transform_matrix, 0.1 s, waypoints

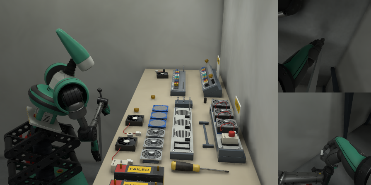R 414 292 600, -40 67 -62, 91 31 -26, 5, tips 17 33 124, 18 61 125, 7 45 63, -10 43 56, -22 42 51. L 432 337 284, 81 37 -45, 41 20 89, 30, tips 55 -104 74, 27 -143 97, 5 -154 101, -17 -144 97, -40 -123 85. Base. Camera -162 -2006 1509, 34 89 -31, 93 -36 -1
right matrix: -0.015 0.915 -0.404 0.414 0.673 0.308 0.673 0.292 0.740 -0.262 -0.620 0.600; gripper: 0.005; thumb: 0.017 0.033 0.124; index: 0.018 0.061 0.125; middle: 0.007 0.045 0.063; ring: -0.010 0.043 0.056; little: -0.022 0.042 0.051
left matrix: -0.423 0.408 0.809 0.432 0.906 0.201 0.373 0.337 -0.010 0.891 -0.455 0.284; gripper: 0.030; thumb: 0.055 -0.104 0.074; index: 0.027 -0.143 0.097; middle: 0.005 -0.154 0.101; ring: -0.017 -0.144 0.097; little: -0.040 -0.123 0.085
base: 0.000 0.000 0.000

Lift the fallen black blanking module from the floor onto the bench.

right matrix: -0.007 0.912 -0.411 0.414 0.674 0.308 0.672 0.292 0.739 -0.272 -0.617 0.601; gripper: 0.000; thumb: 0.023 0.061 0.112; index: 0.020 0.037 0.114; ring: -0.011 0.042 0.056; little: -0.021 0.042 0.051
left matrix: -0.424 0.402 0.811 0.433 0.905 0.198 0.375 0.337 -0.010 0.894 -0.448 0.284; gripper: 0.029; thumb: 0.056 -0.104 0.074; index: 0.027 -0.144 0.097; ring: -0.018 -0.145 0.097
